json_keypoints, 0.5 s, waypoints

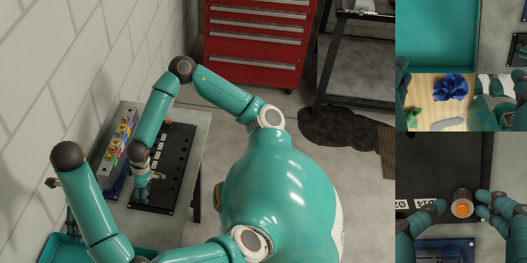R 438 -22 33, 0 -1 -100, -6 100 -1, 36, tips 0 -27 146, 12 26 147, -12 26 147. L 469 257 335, 0 0 -100, 0 -100 0, 126, tips 0 75 145, 12 -74 147, -12 -74 147. Base. Camera 42 757 1305, 17 -65 -74, -97 -24 -1
{"right": {"points": [438.0, -21.7, 152.5, 439.4, -50.4, 32.7, 436.1, 5.7, 32.3], "thumb": [0.0, -27.1, 145.5], "index": [11.5, 26.3, 146.9], "middle": [-11.5, 26.0, 146.8]}, "left": {"points": [468.5, 257.0, 455.0, 468.7, 183.8, 335.1, 468.6, 329.9, 334.9], "thumb": [0.0, 75.1, 145.4], "index": [11.5, -74.1, 146.5], "middle": [-11.5, -74.1, 146.5]}, "base": [0.0, 0.0, 0.000]}

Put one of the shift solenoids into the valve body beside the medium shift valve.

{"right": {"points": [438.1, -21.6, 152.7, 438.5, -35.9, 32.8, 436.9, -8.7, 32.6], "thumb": [0.0, -17.8, 145.5], "index": [11.5, 15.4, 146.9], "middle": [-11.5, 16.9, 146.8]}, "left": {"points": [468.7, 257.1, 454.7, 468.9, 183.8, 334.8, 468.8, 329.9, 334.6]}, "base": [0.1, -0.1, 0.000]}
